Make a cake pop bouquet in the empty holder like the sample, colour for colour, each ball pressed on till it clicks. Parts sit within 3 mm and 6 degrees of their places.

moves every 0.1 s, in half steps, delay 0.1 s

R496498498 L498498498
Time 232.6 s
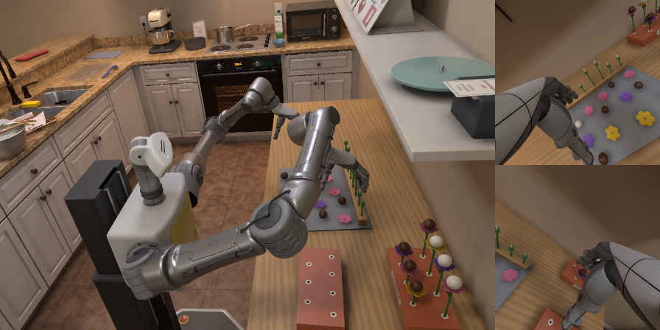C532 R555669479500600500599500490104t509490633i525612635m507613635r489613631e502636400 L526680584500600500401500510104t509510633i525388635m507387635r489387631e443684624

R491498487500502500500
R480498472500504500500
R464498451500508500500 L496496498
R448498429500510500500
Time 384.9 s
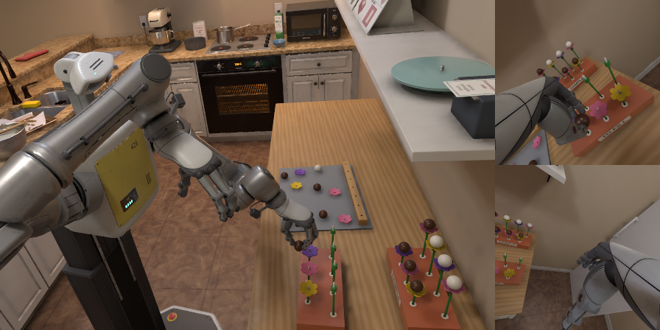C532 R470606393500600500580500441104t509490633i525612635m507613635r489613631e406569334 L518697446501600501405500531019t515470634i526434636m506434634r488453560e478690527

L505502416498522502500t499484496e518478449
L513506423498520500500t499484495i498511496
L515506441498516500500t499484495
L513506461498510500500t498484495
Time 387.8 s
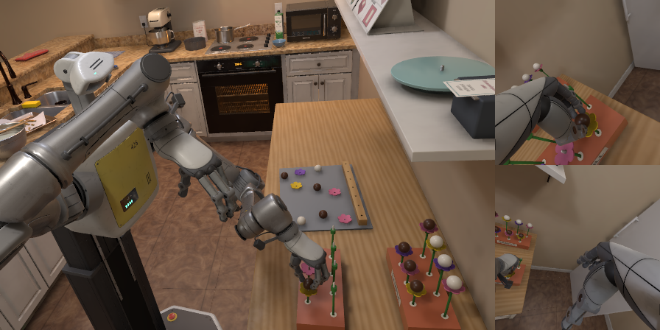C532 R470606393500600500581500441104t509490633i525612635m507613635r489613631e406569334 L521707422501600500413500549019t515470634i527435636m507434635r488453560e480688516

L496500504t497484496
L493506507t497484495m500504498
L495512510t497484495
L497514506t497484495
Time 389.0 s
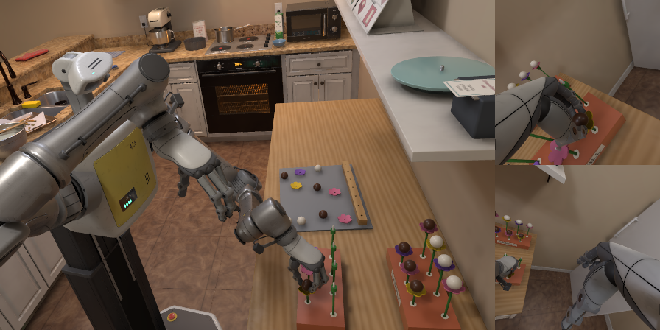C532 R469606393500600500581500441104t509490633i525612635m507613635r489613631e406569334 L521711423501600500413501549020t515471634i527435635m507434633r488453560e478689517

L500496504t501482496
L500484504t502482496
L498474504t502482495
L496466502t501487497i498508498m500503499e514484497
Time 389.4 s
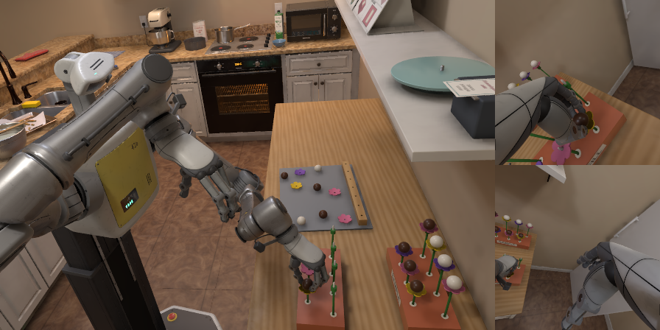C532 R470606392500600500581500441104t509490633i525612635m507613635r489613631e406569334 L521708424500600500413500549021t515471634i527435636m507434634r488453560e479689517

L496474502t501487497
L498486502t501487497
L500496502t501487497m500504499
hold
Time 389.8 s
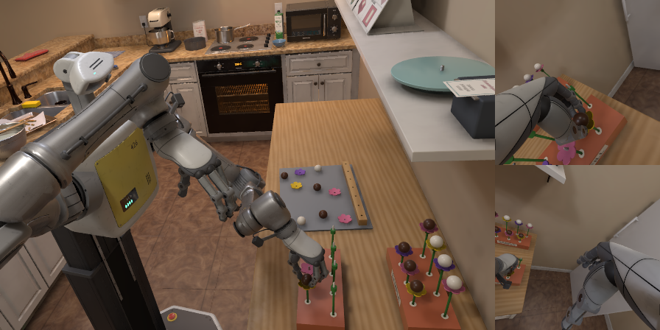C532 R470606393500600500581500441104t509490633i525612635m507613635r489613631e406569334 L521705423500600500413500549022t515471634i527434636m507433635r488453560e480687516

hold
L500506500502500502500t501490498i498508498m500503499
L500512498506500505500t501492498i498507498
L498514496t501493499i498506498m500502499r500501501
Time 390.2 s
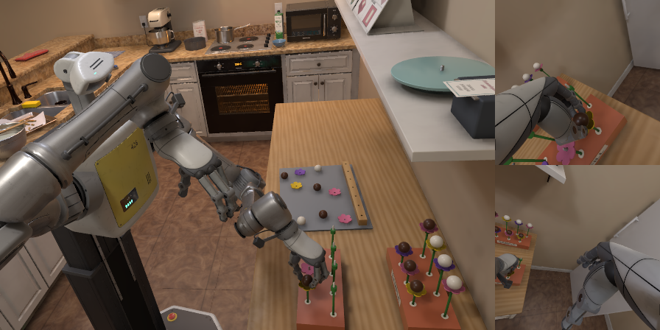C532 R470606393500600500581500441104t509490633i525612635m507613635r489613631e406569334 L521706423498600502413497549022t515472634i527434637m507433635r488453560e480687515

L498514496504500502500t501493499r501501502
L500508498t501494499m500501500r501501503
Li499505498r500501503
L498498502
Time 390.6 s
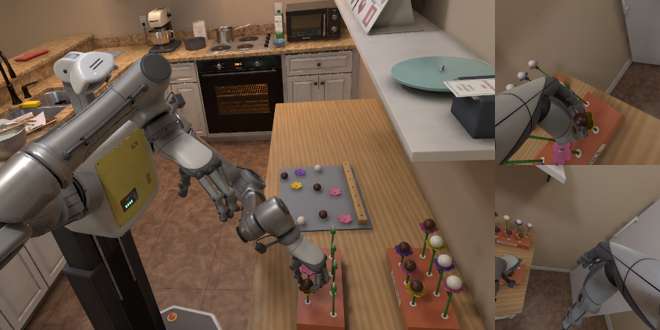C532 R470606392500600500581500441104t509490633i525612635m507613635r489613631e406569334 L521709422497600504413495549024t515473635i526434636m507432635r489454563e480687514

Lr500501502
hold
hold
L500500502t501497500i499503500m500501500
Lt500499500i500501500m500501500r500500499
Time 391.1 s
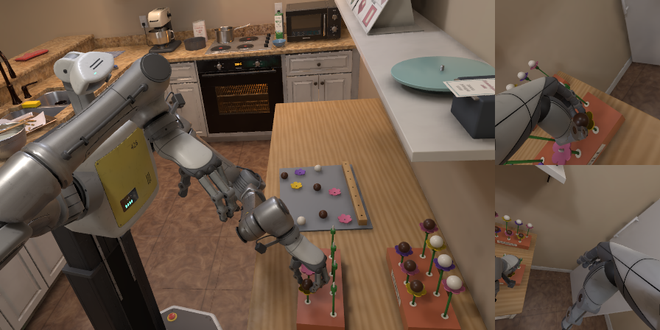C532 R470606393500600500581500441104t509490633i525612635m507613635r489613631e406569334 L521709422497600504413496549024t515473635i527434636m507432635r489455565e480687514

Lt500501500i500499500m500499500
hold
Lt500501500i500499500m500498500
L498496502i500499500m500498500
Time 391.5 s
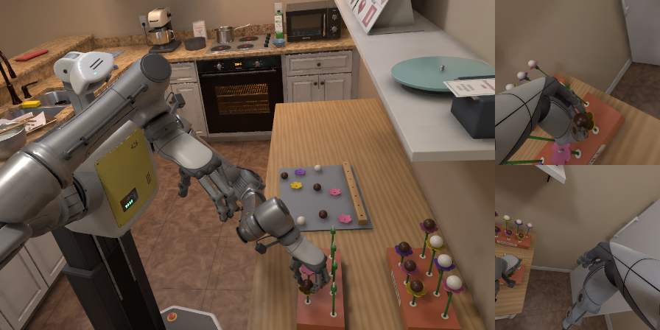C532 R470606393500600500581500441104t509490633i525612635m507613635r489613631e406569334 L521709422497600504413496549027t514475635i527432636m507431635r489455564e480687514

L498482502t499504499i500495499m500495500r500500501
L498466504t499506499i499489499m500492500r500501504
L499460514i499489499m500491500r500501505
L498462528t500502500r500501505
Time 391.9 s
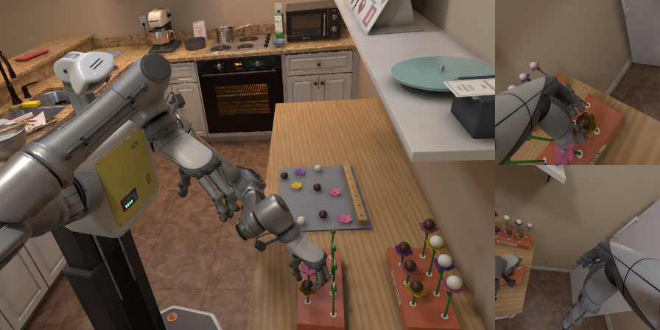C532 R470606392500600500581500441104t509490633i525612635m507613635r489613631e406569334 L521704422497600504413496549039t514480634i526424635m507424635r489456566e481685514

L493470556t500499500
L491478580t500498500r500500502
L489486597
L491490606r500500501e492508588
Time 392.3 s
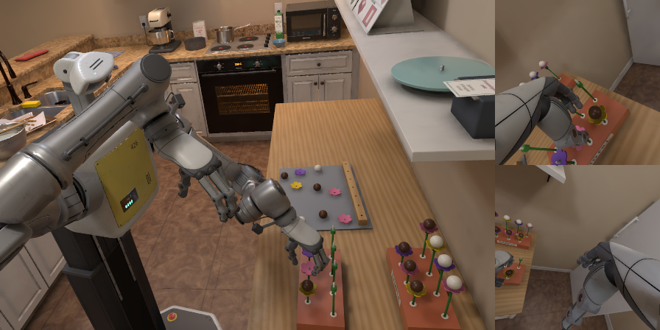C532 R470606393500600500581500441104t509490633i525612635m507613635r489613631e406569334 L519699435498600504413496549043t514480634i526420635m507420635r489457571e481687526

L489492607
L488494611
L490496614
L490498614
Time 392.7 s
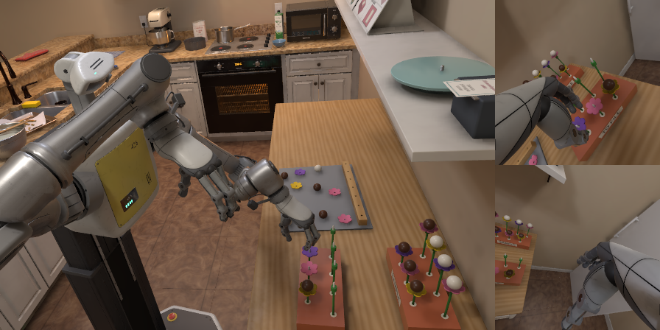C532 R470606393500600500581500441104t509490633i525612635m507613635r489613631e406569334 L517697458498600503413496549043t514479634i526420635m507420635r489457571e476689546

L496500614
L504506613
L516516610
L529524603500496500500
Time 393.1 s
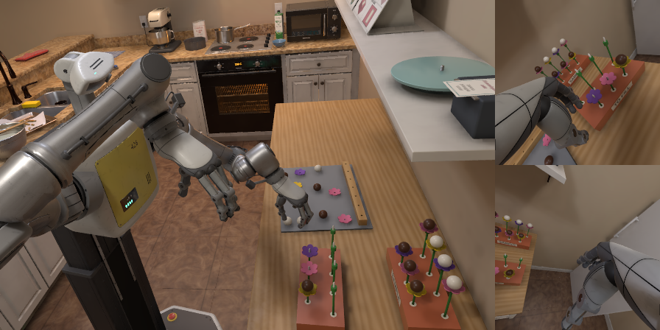C532 R470606393500600500581500441104t509490633i525612635m507613635r489613631e406569334 L517698482498600504413496549043t514479634i526420635m507420635r489457571e466687568

L540532596500488500500
L548540589500482498500
L557546581500480498500
L564550574498478496500
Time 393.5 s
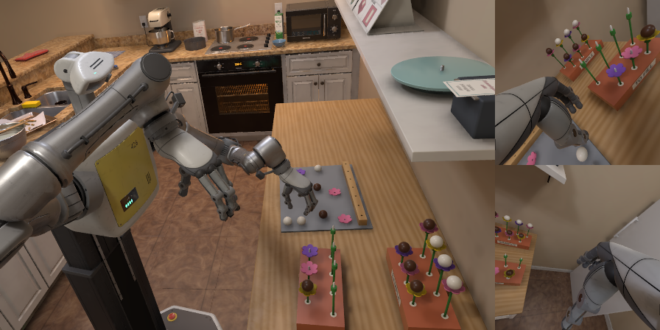C532 R470606393500600500581500441104t509490633i525612635m507613635r489613631e406569334 L526706502497600503409496541043t514479634i526420635m507420635r489457571e457686580

L566552570498476496500e481504512
L567554566498476496500e488504505
L565550566498476496500
L559548559498478496500
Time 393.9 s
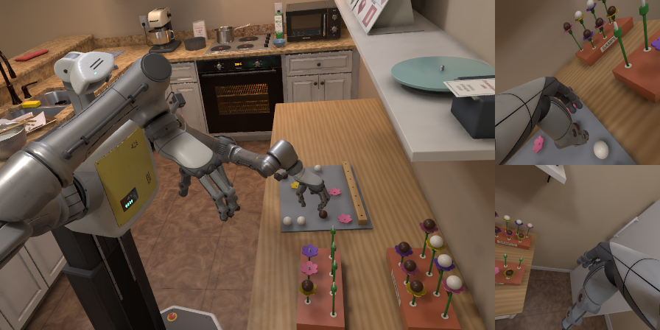C532 R470606393500600500581500441104t509490633i525612635m507613635r489613631e406569334 L541717518498600501403498525043t514479634i526420635m507420635r489457571e453686582

L546536546500484496500
L531524531500490496500
L515512513500494498500
hold
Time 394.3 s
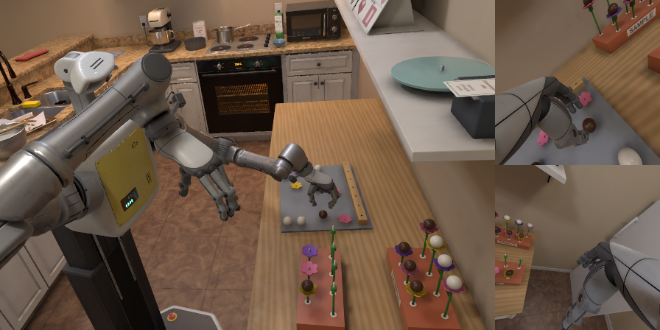C532 R470606393500600500581500441104t509490633i525612635m507613635r489613631e406569334 L550725527500600500401500515043t514479634i526420635m507420635r489457571e453687581

hold
hold
hold
hold
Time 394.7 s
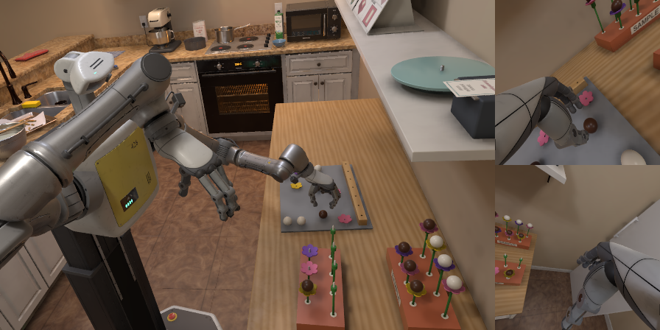C532 R470606393500600500581500441104t509490633i525612635m507613635r489613631e406569334 L550725527500600500401500514043t514479634i526420635m507420635r489457571e453687581

L498498498
L498498496
hold
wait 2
L496508500
